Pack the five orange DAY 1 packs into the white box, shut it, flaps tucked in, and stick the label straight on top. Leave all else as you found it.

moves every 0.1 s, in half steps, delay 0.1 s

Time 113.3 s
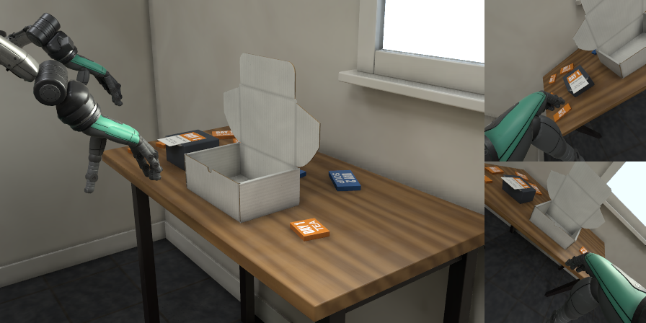C520 R444594483500600500581500559096t515488623i521606624m504606625r487607622l472604602e366493441 L407585593500600500419500442096t515512623i521394624m504394625r487393622l472396602e326552636

hold
R500492500e503486510 L498492499e500516494
R498476499e505460519 L498474499e500534478
R498460499e509440525 L498460499e497536464
R499454497e512434524 L498456499e496528457
R499462497e515442521 L498466499e495528455
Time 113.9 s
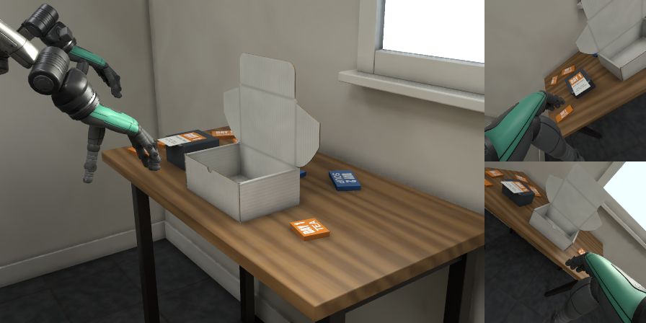C520 R444588483500600500581500559096t515488623i521606624m504606625r487607622l472604602e366486444 L407578593500600500419500442096t515512623i521394624m504394625r487393622l472396602e326557633

R500478500e515458521 L500482500e497536455
R501496503e512480518 L502498501e500540463
Le501528481
hold
hold
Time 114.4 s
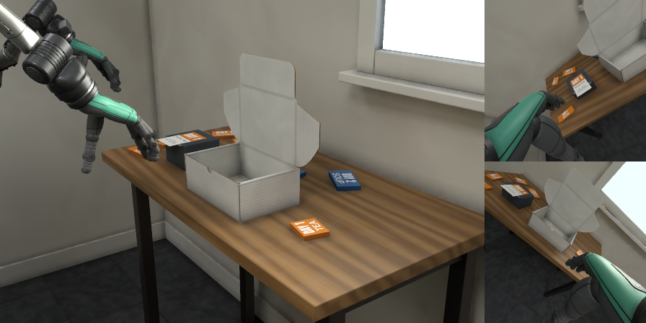C520 R444584483500600500581500559096t515488623i521606624m504606625r487607622l472604602e370477449 L407575593500600500419500442096t515512623i521394624m504394625r487393622l472396602e325565623

hold
L498498499
R500500500498496499500
R500502500493488497500
R500504500488480493500
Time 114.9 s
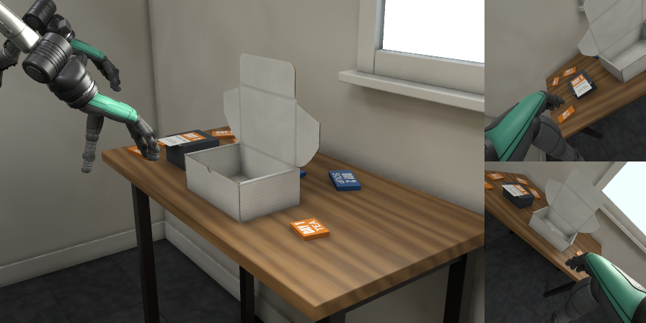C520 R444584483500600499579501561096t515488623i521606624m504606625r487607622l472604602e369477449 L407575593500600500419500442096t515512623i521394624m504394625r487393622l472396602e325565623

R502504501483470489500
R502506501478460485500
R504508500473450480500
R508508501468440478500
R513508501465432475500
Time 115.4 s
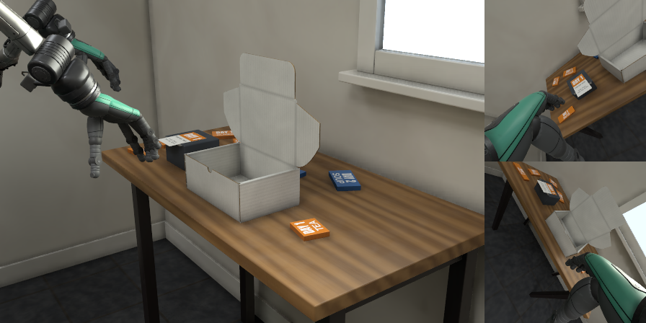C520 R445586483517597482554506584096t515488623i521606624m504606625r487607622l472604602e371478448 L407575593500600500419500442096t515512623i521394624m504394625r487393622l472396602e325565623

R514508502460424471500
R519504506458416465500
R524502510455410462500
R528498516452404459500
R530496521447398455500
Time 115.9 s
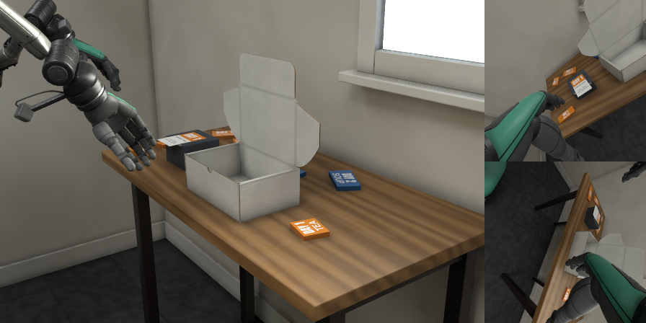C520 R452587484561576478489536593096t515488623i521606624m504606625r487607622l472604602e374482446 L407575593500600500419500442096t515512623i521394624m504394625r487393622l472396602e325565623

R534492529446394452500
R533488535446392448500
R532484543443388444500
R528482548442386442500
R522480552438386440500
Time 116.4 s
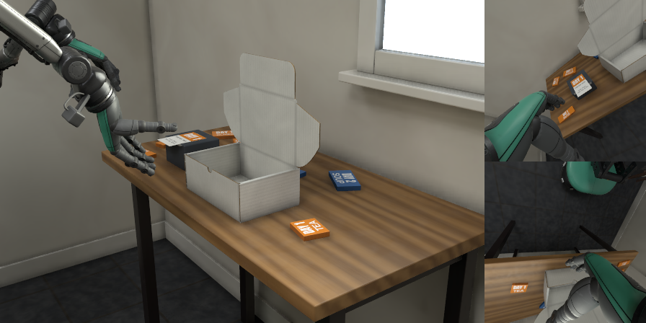C520 R462582495588538529455586525096t515488623i521606624m504606625r487607622l472604602e378486444 L407575593500600500419500442096t515512623i521394624m504394625r487393622l472396602e325565623

R516480552437386437500
R508482549434388434500
R503482540433388431500e507506499
R496486531429390430500e503502499
R491490516429396430500e497496501
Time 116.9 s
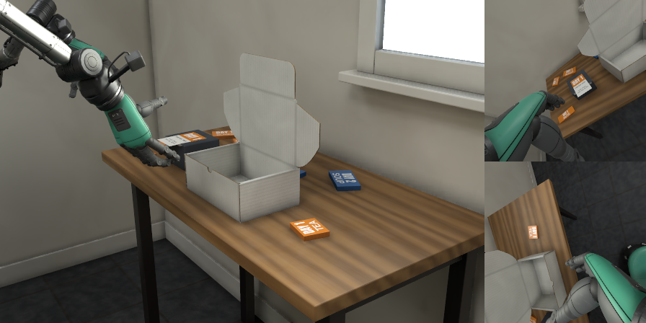C520 R463578510543533584526584453096t515488623i521606624m504606625r487607622l472604602e381490443 L407575593500600500419500442096t515512623i521394624m504394625r487393622l472396602e325565623

R484496502430402434500e493486508
R479500487430406439500e488482508
R475504477431410446500e485478509
R471508466435416452500e482474512
R469510459439422458500e481472516
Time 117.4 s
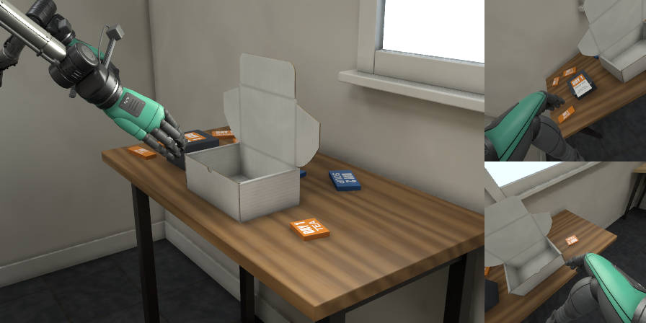C520 R457579507500574567595521476096t515488623i521606624m504606625r487607622l472604602e379487444 L407575593500600500419500442096t515512623i521394624m504394625r487393622l472396602e325565623

R468512452443428466500e480472518
R468510450447434472500e480472518
R468510450453440478500
R471508454457448483500
R476506458464456487500
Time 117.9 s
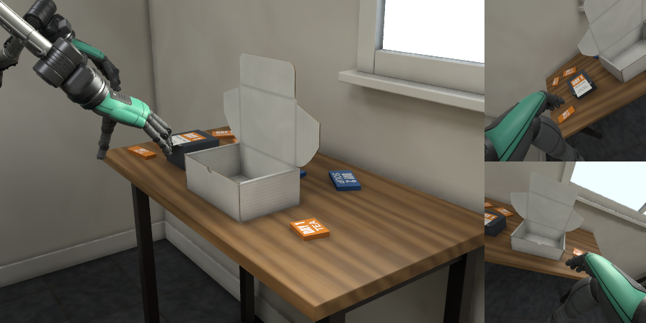C520 R448583493496597523594496534096t515488623i521606624m504606625r487607622l472604602e373480448 L407575593500600500419500442096t515512623i521394624m504394625r487393622l472396602e325565623

R480504464471464490500
R485502472479472494500
R489502478484480496500
R494500489490488498500
R498500495
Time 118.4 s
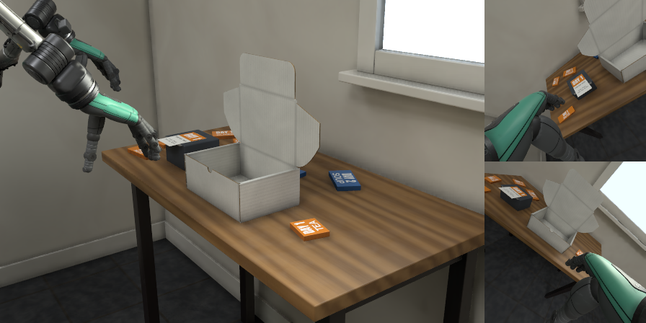C520 R444584484500600500581500559096t515488623i521606624m504606625r487607622l472604602e371476451 L407575593500600500419500442096t515512623i521394624m504394625r487393622l472396602e325565623

hold
hold
hold
L485512520
L469526544
L456540566
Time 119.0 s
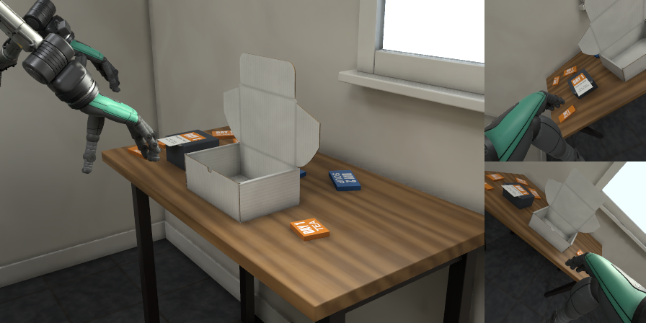C520 R444584483500600499580500559096t515488623i521606624m504606625r487607622l472604602e370476452 L405576596500600501419500442096t515512623i521394624m504394625r487393622l472396602e324566624

L448546578
L442552584500498500500
L442552584
L442552582e401506535
L445548581e403498532
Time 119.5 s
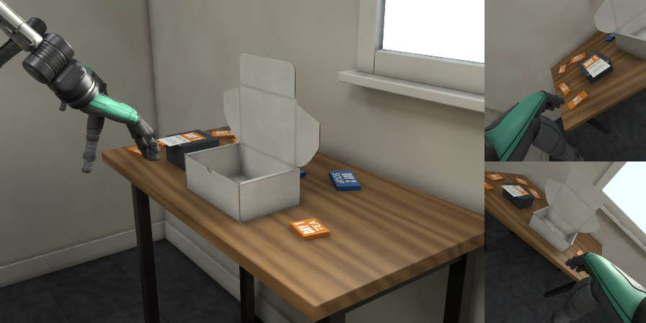C520 R444584484500600500580500559096t515488623i521606624m504606625r487607622l472604602e371476452 L391589616500600500419500441096t515512623i521394624m504394625r487393622l472396602e302573634

L451542571
L463534554
L479518530
hold
R500500500
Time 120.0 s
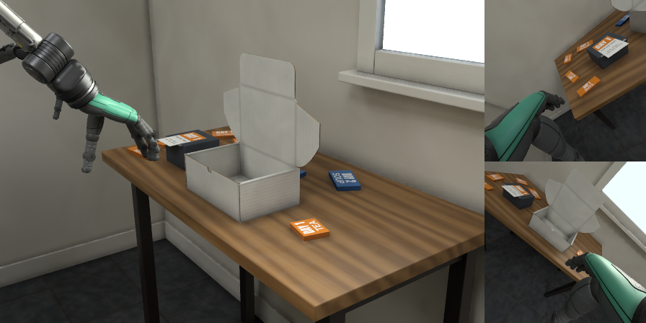C520 R444584484500600499580500559096t515488623i521606624m504606625r487607622l472604602e371476452 L381598630500600500419500441096t515512623i521394624m504394625r487393622l472396602e283572640

hold
hold
B503498500
B507496499
B512493499
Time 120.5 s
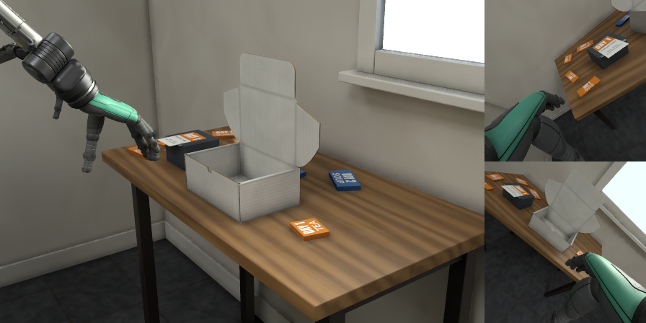C520 R445584484500600499580500559096t515488623i521606624m504606625r487607622l472604602e371476452 L382597630500600500419500441096t515512623i521394624m504394625r487393622l472396602e283572640

B517490498
B523486498
B527483497
B531481497
B534479497
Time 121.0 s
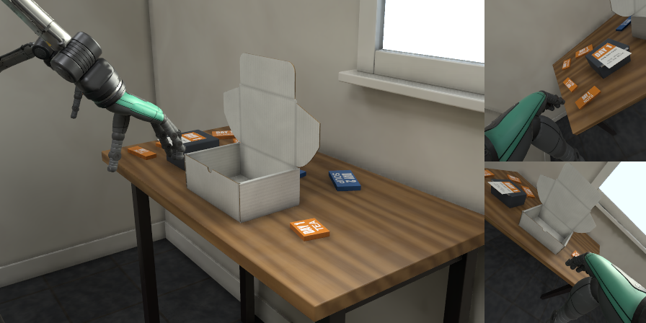C520 R457584484500600499581500559096t515488623i521606624m504606625r487607622l472604602e382476452 L396598630500600500419500442096t515512623i521394624m504394625r487393622l472396602e295572641

B538477497
B540476496
B542475496
B544473496
B545472496
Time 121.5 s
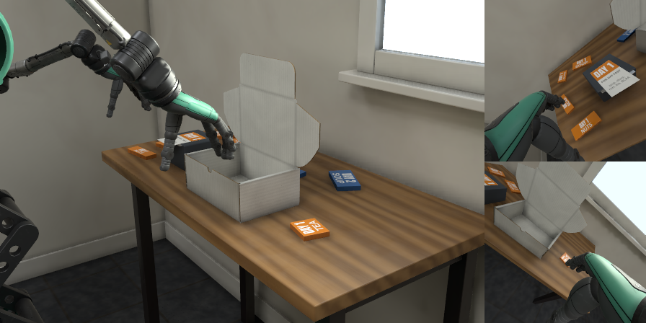C520 R481584484500600499582500558096t515488623i521606624m504606625r487607622l472604602e404476453 L422598631500600500418500443096t515512623i521394624m504394625r487393622l472396602e320572643

B545473495
B544473495
B544474496
B542475496
B540476496
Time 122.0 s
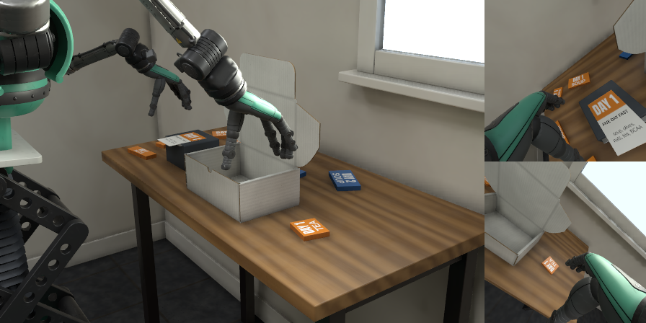C520 R508584483500600499583500556096t515488623i521606624m504606625r487607622l472604602e431476454 L451598632500600500417500444096t515512623i521394624m504394625r487393622l472396602e350572645

B537477496
B534479497
B530482497
B525485498
B521488498
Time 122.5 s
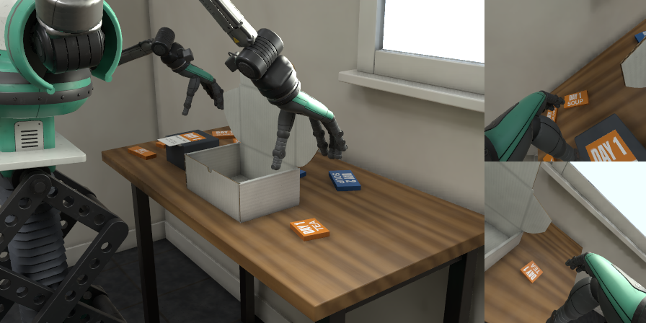C520 R529584482500600499583501555096t515488623i521606624m504606625r487607622l472604602e452476454 L474598631500600500416500445096t515512623i521394624m504394625r487393622l472396602e373572646

B516490499
B511493499
B506496499
hold
hold
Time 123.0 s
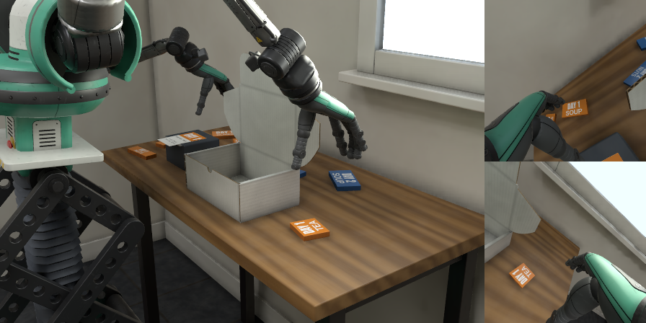C520 R536584482500600499584501555096t515488623i521606624m504606625r487607622l472604602e460476454 L482598631500600500416500445096t515512623i521394624m504394625r487393622l472396602e383572646

hold
hold
hold
L515516512500510500500t500498501i500502501m500503500r500503500l500502501
L529532525500520500500t500496501i500505501m500505500r500505500l500503502
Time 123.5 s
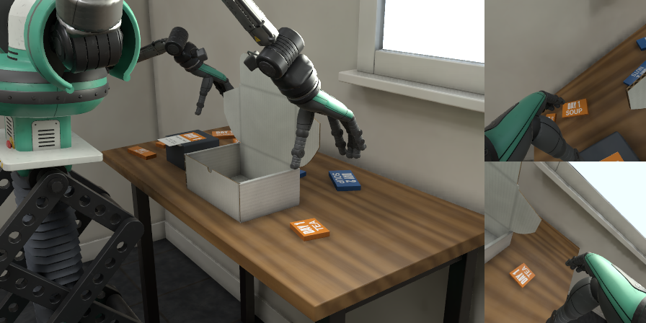C520 R536584482500600499584500555096t515488623i521606624m504606625r487607622l472604602e460476454 L481598631500600500416500446096t515512623i521394624m504394625r487393622l472396602e383572646

L543550540500528500500t500496501m500505500r500505500
L553558548500534500500t500494501i500506501m500505500r500505500
L559564550500538500500t500497501i500501500m500501500r500504500l500503502
L559562550499538497500t500493501i500503500m500501500l500503502
L549554542499532497500t500499500i500501500m500502500l500501501
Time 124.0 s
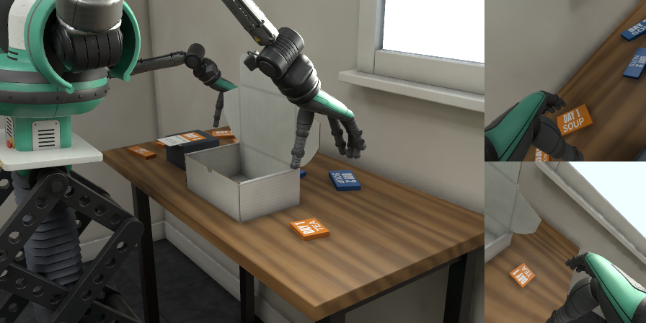C520 R536584482500600499584500555096t515488623i521606624m504606625r487607622l472604602e460476454 L494612642499600500404499472090t515506625i521401626m504400625r488401622l472400605e387572645

L538542532501524498500t500498500m500501500r500501500l500501501
L521522518501514498500t500495501i500503501m500503500
L508506507t500501500i500501500m500501500
L499500502501500498500t500497500i500502500m500502500
Lt500494500i500503500m500502500
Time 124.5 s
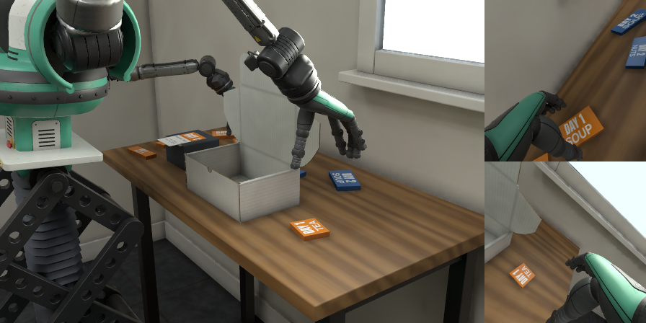C520 R536584482500600499584500555096t515488623i521606624m504606625r487607622l472604602e460476454 L501619648499600500401499487083t515501626i521404626m504402625r488402622l472403606e393573644

L500504500t500502499i500500499r500502500l500503501
L501520498500498500500t500500499i500503500m500505500r500505500l500504502
L499536496t500500499i500503500m500505500r500505500l500505502
L498546493501496498500i500505500m500505500r500505500l500506501
L499544496t500496500m500505500r500505500l500504501
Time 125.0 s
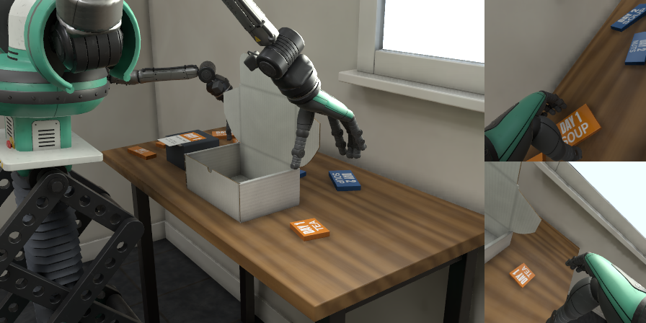C520 R536584482500600499584500555096t515488623i521606624m504606625r487607622l472604602e460476454 L501624648500600500401500486076t516499625i521408626m504408625r488407622l472409608e393574643

L499528497t499496500i500503500m500505500r500505500l500506500
L501508498t499496500i500504500m500505500r500505500l500505500
Lt500496500i500504500m500505500r500505500l500505500
Lt500496500i500504500m500505500r500505500l500505500
Lt500496500i500504500m500505500r500505500l500505500
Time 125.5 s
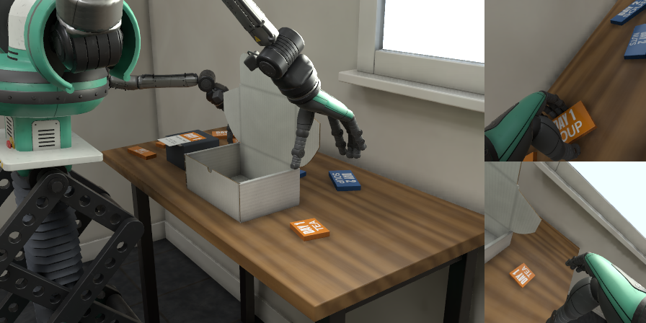C520 R536584482500600499584500555096t515488623i521606624m504606625r487607622l472604602e460476454 L501629647501600500401501485064t515494625i521414626m504415625r488414621l472418609e393576641

Lt500496500i500505500m500505500r500505500l500505500
Lt500496500m500505500r500505500l500505500
Lt500496500i500505500m500505500r500505500l500505500
Lt500501500i500505500m499500500r500505500l500505500
Li500505500m500499500r499500500l500505500
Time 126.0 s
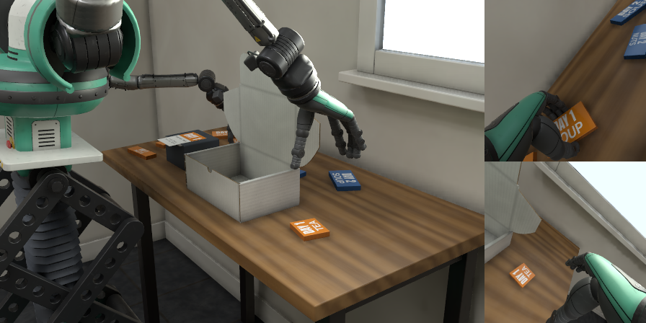C520 R536584482500600499584500555096t515488623i521606624m504606625r487607622l472604602e460476454 L501629647501600500401501485055t515491625i521420626m504420625r488421622l472426609e393576641

Lt500497500i500501500m500501500r499500500l500497500
Lt500490500i500501500m500503500l500496500
Lt501485499i500503499m500504499r501502500
Li500505499r501502500
R499500502500498500500 L500496500t500487499i500507499m500505499l500501500
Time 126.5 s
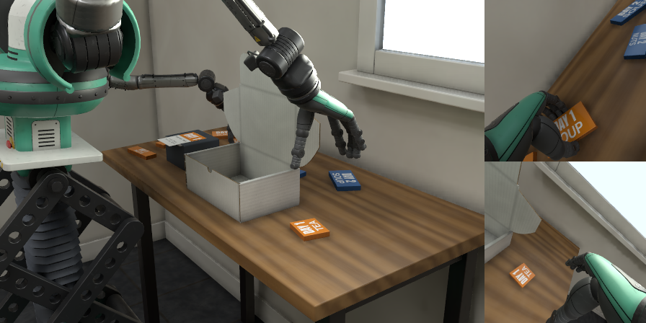C520 R536584482500600499584500555096t515488623i521606624m504606625r487607622l472604602e460476454 L501629647501600500401501485053t515489625i521421625m504421625r487421622l472424609e392576641

R500510506500490500500 L498476499
R498520512500482500500e518514491 L496452494500498500500
R496530518500472500500e527522490 L483434477500496500500
R495536521500466500500e535526491 L464428456500494500500
R495540526500462500500e540528495 L451436441500492500500
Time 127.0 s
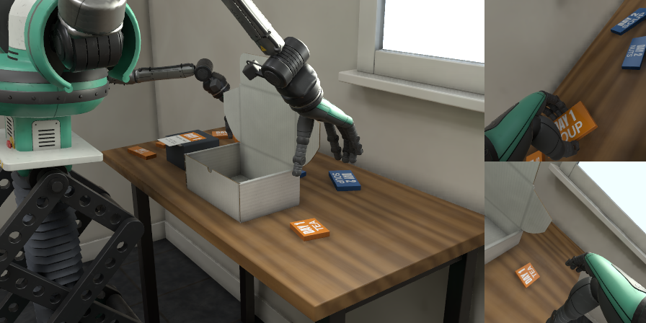C520 R535589485500600499574501567096t515488623i521606624m504606625r487607622l472604602e464478452 L498619644501600500401501483052t515489624i521421625m504421625r488422622l472425609e391574643

R495538526500462500500e543526504 L444444430500490500500e459490513
R495540526503462499500e545526511 L438456423499490502500
R496540524503462499500e545524516 L436462421499490502500
R496540524500462500500e545528516 L435470418499490502500
R496538524500462500500e545526518 L438474415499490502500
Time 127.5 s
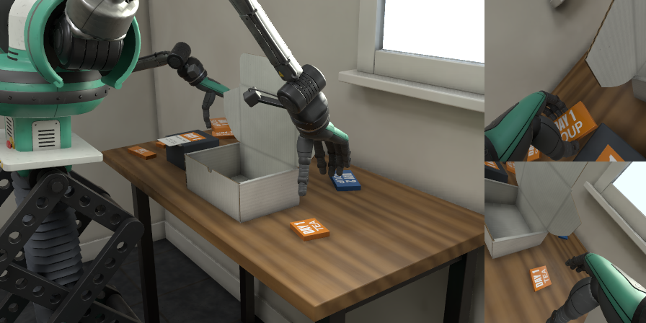C520 R534600491500600500546500589096t515488623i521606624m504606625r487607622l472604602e475485454 L483606625501600501403501474052t515489625i521421625m504421625r488422622l472425609e380573646

R493540525500462500500e545528522 L442478410497490501500
R495540526500462500500e543528528 L450480406498490499500
R495540526500464500500e542534525 L467486400500490500500
R498538525503464499500e541532529 L488488394499490502500
R498538525503462499500e541532535 L513490395499490502500
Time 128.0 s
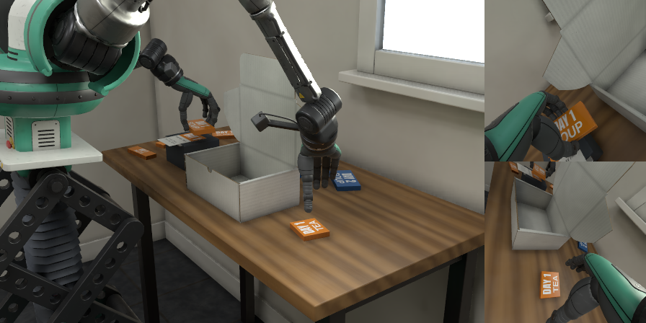C520 R533610498500600499513501599096t515488623i521606624m504606625r487607622l472604602e487493460 L471601601502600501406502465052t515489624i521421625m504421625r488422622l472425609e380578643

R496540524500464500500 L534496397499492502500
R495534520500468500500 L549500403499492502500
R499524516500476500500 L556500407500492500500
R499512508500486500500 L557500408500494500500
R499504504 L559502408500494500500
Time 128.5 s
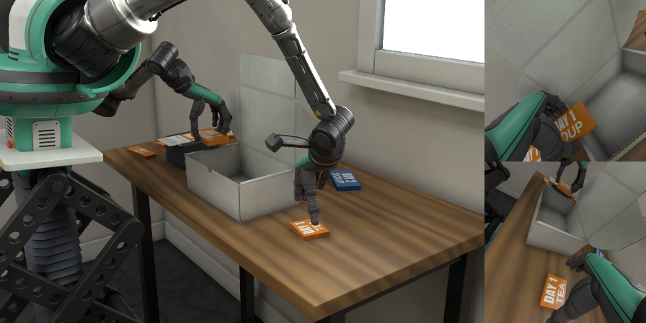C520 R532619504500600500485500599096t515488623i521606624m504606625r487607622l472604602e496501468 L481601575500600500409501458052t515489625i521421625m504421625r488422622l472425609e404585626

L562504412500494500500e575488424
L563504416500494500500e567480428
L554502430498494499500e560470449
L542502447e550462471
R498498499 L524500472499498497500e529474489
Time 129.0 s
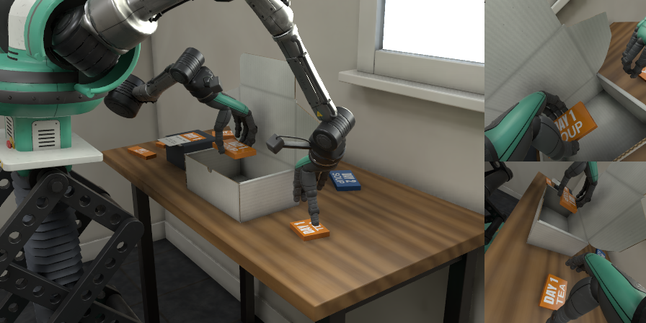C520 R532619504500600500484500599096t515488623i521606624m504606625r487607622l472604602e496502468 L497602554500600500412500453052t515489624i521421625m504421625r488422622l472425609e424582607

Le510490497
hold
hold
hold
hold
R503520499t500505501i500495501m500495500r500495500l500497502 L500524500e502492513
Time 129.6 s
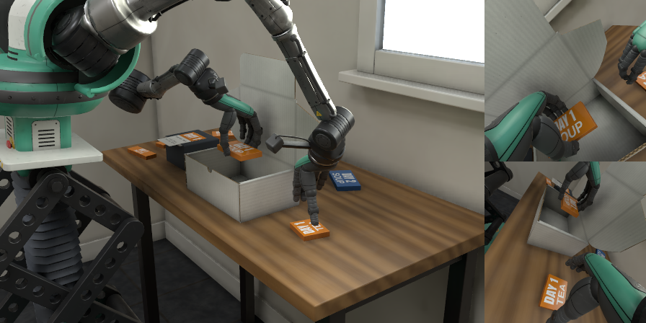C520 R532619504500600500484500599096t515488623i521606624m504606625r487607622l472604602e496501468 L499602552500600500412500452052t515489625i521421625m504421625r488422622l472425609e427578605

R503538497 L499552502e503486522
R503548497t500504501i500495501m500495500r500495500l500497502e518538504 L501578504e492500518
R503544497501498498500t500506500i500494500m500495500r500495500l500496502e517532512 L501590503e483516505
R501528498t500506500m500495500r500495500e511520510 L499582502
R500508500i500496500m500495500r500495500l500497502e503506503 L497564501t499491500i500505500m501503500r499502500
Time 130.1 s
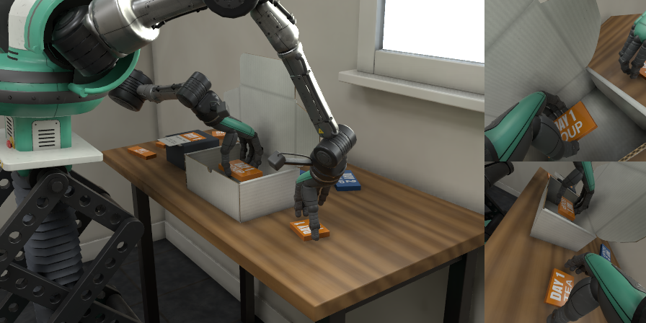C520 R533628503500600500483500599091t515494624i521599626m504600625r488600622l472601604e500509469 L499617552500600500412500452052t515489624i521421625m504421625r488422622l472425609e426578609

Rt500505500i500495500m500495500r500495500 L497546501500500500500t500497500i500502500m500501500r500501500
Rt500506500i500495500m500495500r500495500l500498501 L498534499t500501500i500499500m500499500r500499500l500499500
Rt500506500m500495500r500495500l501495502 L502518501t500501500i500498500r501498500l500498500
Rt500506500i500495500m500495500r500495500l500495502 Lt500501500i500498500m500498500r500497500l500497500
Rt500506500i500495500m500495500r500495500 L500500500t500502500i500497500m500497500r500497500l500497500
